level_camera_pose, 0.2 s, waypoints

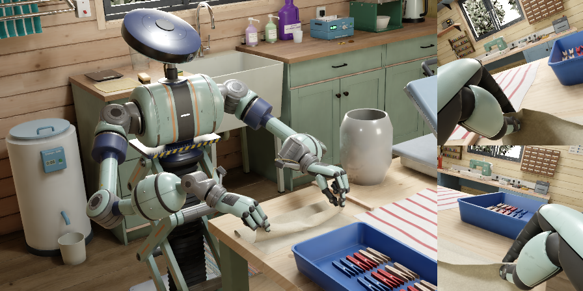R 70 745 1385, 57 82 -3, 54 -40 -74, 0, tips 15 40 123, 17 53 124, 7 45 62, -10 44 55. L 286 744 1501, 25 84 -48, -72 49 48, 0, tips 15 -41 124, 16 -55 125, 7 -44 67, -10 -42 59. Camera 788, -2 34 94, 100 7 0
R517686596557582497554460426000t500500500i500500500m500500500r500500500 L572686625525584452428549548000t500500500i500500500m500500500r500500500

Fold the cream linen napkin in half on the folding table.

R518690595557582497554460426000t500507498i501493497m500500501r500499501 L572690624525584452428550548000t500497499i501503499r500500499
